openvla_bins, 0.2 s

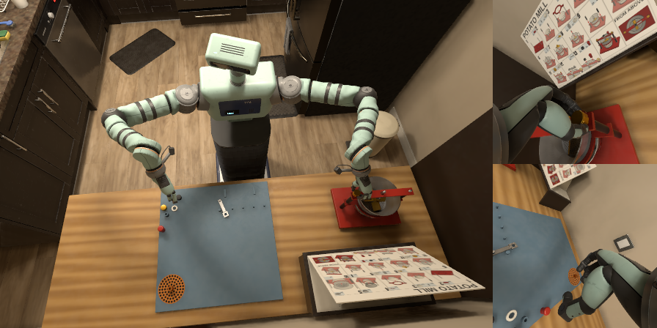R -281 112 968, -12 46 88, 51 79 -34, 28, tips 13 12 90, 13 67 92, 5 36 62. L 437 116 1032, 1 43 90, -56 -74 36, 20, tips 12 -22 104, 18 -55 105, 3 -54 104. Base. Camera 1207, -1 -43 -90

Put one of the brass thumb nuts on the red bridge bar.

128 128 128 128 128 128 88 128 128 128 128 128 128 128 128 128 128 128 127 128 128 128 18 128 128 128 128 128 128 128 128 128 128 128 128
